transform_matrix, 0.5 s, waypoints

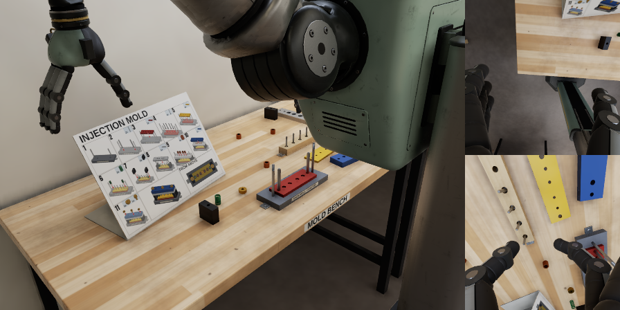R 534 -448 163, -7 3 -100, -97 22 8, 44, tips 0 -40 145, 23 103 129, 0 22 147, -23 103 129. L 438 349 413, 0 0 -100, 0 -100 0, 126, tips 0 76 145, 23 -74 147, 0 -74 147, -23 -74 147. Base. Camera -246 626 655, 66 -60 -45, -69 -72 -4
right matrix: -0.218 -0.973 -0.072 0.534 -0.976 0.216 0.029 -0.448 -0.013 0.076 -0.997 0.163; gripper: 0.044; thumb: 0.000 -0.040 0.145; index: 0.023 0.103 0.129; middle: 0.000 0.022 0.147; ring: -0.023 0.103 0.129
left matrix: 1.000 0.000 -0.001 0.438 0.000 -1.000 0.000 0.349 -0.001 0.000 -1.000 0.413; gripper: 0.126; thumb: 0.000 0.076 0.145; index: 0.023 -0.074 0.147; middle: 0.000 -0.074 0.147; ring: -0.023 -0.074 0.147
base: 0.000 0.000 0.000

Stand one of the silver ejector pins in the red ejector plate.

right matrix: -0.299 -0.950 -0.087 0.581 -0.954 0.297 0.033 -0.526 -0.006 0.093 -0.996 0.109; gripper: 0.020; thumb: 0.000 -0.023 0.145; middle: 0.000 0.015 0.146; ring: -0.023 0.102 0.129
left matrix: 1.000 0.001 -0.001 0.438 0.001 -1.000 0.000 0.349 -0.001 0.000 -1.000 0.413
